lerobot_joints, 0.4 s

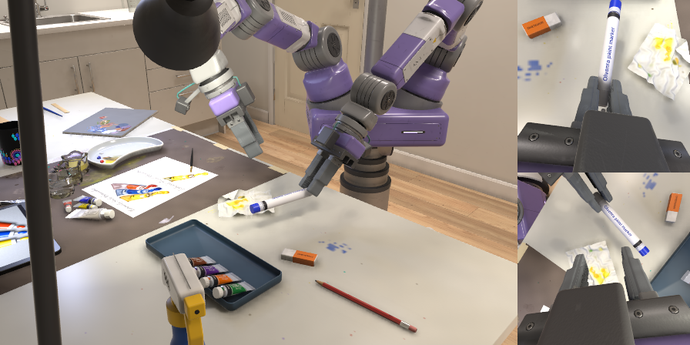R joints 31 50 25 47 -11 88 -104, 554 -331 154, 0 47 -88, 100 0 0, 45. L joints -22 64 11 80 -23 12 -15, 557 -219 67, 36 -56 -75, -84 -54 0, 16. Torso joints 116. Camera 1416 -285 489, -91 -4 -41, -4 100 -2
{"right_j1.pos": 31.5, "right_j2.pos": 50.3, "right_j3.pos": 24.6, "right_j4.pos": 47.2, "right_j5.pos": -11.0, "right_j6.pos": 87.5, "right_j7.pos": -103.9, "right_grip.pos": 48, "left_j1.pos": -21.8, "left_j2.pos": 63.7, "left_j3.pos": 11.4, "left_j4.pos": 79.6, "left_j5.pos": -23.3, "left_j6.pos": 11.9, "left_j7.pos": -15.2, "left_grip.pos": 18, "t1.pos": 115.9}

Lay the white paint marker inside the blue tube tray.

{"right_j1.pos": 30.5, "right_j2.pos": 50.0, "right_j3.pos": 24.7, "right_j4.pos": 49.6, "right_j5.pos": -11.2, "right_j6.pos": 85.1, "right_j7.pos": -103.1, "right_grip.pos": 48, "left_j1.pos": -6.5, "left_j2.pos": 71.0, "left_j3.pos": 35.9, "left_j4.pos": 66.7, "left_j5.pos": -27.2, "left_j6.pos": 35.1, "left_j7.pos": -44.6, "left_grip.pos": 12, "t1.pos": 115.8}
